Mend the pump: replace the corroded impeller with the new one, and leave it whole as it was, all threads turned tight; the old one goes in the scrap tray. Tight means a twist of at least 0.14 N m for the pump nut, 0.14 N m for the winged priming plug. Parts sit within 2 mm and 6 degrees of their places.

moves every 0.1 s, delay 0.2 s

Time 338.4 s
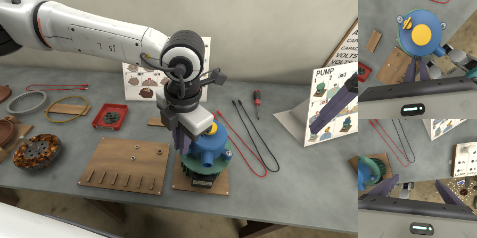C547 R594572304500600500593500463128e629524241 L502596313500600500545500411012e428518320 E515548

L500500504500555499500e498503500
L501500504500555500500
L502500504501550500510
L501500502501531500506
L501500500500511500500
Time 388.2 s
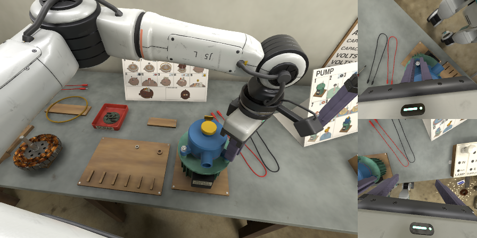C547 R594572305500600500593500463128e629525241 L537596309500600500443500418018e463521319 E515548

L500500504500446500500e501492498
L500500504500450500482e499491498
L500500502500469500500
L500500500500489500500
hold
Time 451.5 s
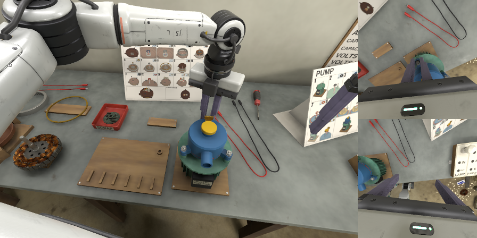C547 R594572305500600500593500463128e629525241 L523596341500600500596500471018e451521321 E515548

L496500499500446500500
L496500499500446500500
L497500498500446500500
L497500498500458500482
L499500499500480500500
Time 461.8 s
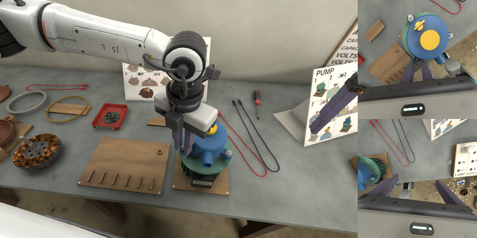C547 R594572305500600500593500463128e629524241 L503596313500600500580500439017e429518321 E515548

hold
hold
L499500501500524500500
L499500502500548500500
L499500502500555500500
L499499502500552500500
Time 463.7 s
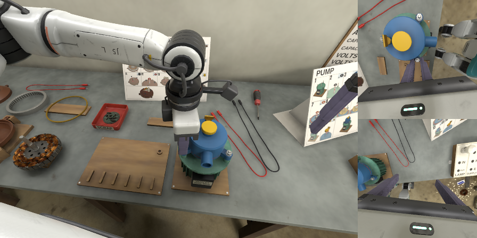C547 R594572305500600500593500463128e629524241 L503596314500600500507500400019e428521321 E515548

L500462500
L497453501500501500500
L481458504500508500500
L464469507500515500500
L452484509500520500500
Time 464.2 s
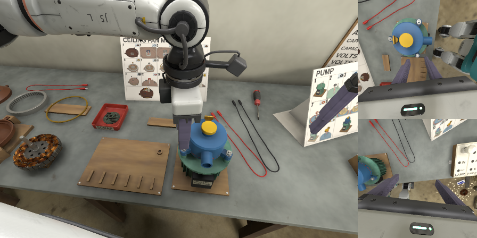C547 R594572305500600500593500463128e629524241 L501578315500600500504500400050e424512318 E515548

L446495511500522501500
L444500512500523501500e450512479
L444501512500523501500e452512475
L446501511500522501500
L451501509500520501500
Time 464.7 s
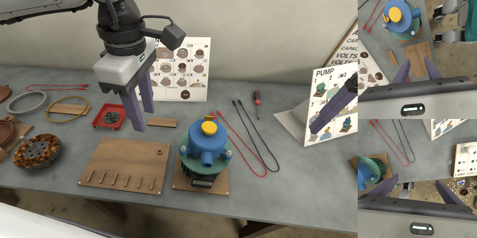C547 R594572305500600500593500463128e629525241 L474572321501600500465501406050e397518307 E515548

L463501507500515501500
L476500505500510501500
L489500503
hold
L500500500500500501500
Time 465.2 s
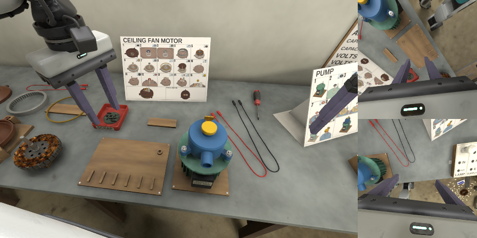C547 R594572305500600500593500463128e629525241 L453572325501600500440501420050e385523298 E515548

L500500500
hold
hold
hold
hold
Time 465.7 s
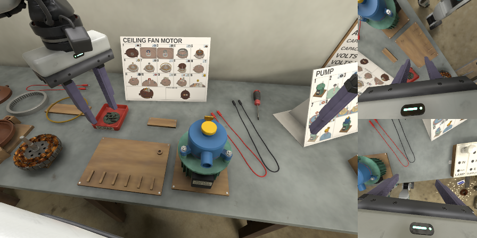C547 R594572305500600500593500463128e629525241 L453572325500600500440500420050e385523298 E515548

hold
hold
hold
hold
hold
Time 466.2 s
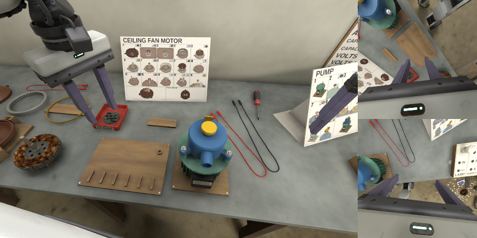C547 R594572305500600500593500463128e629525241 L453572325500600500440500420050e385523298 E515548

done
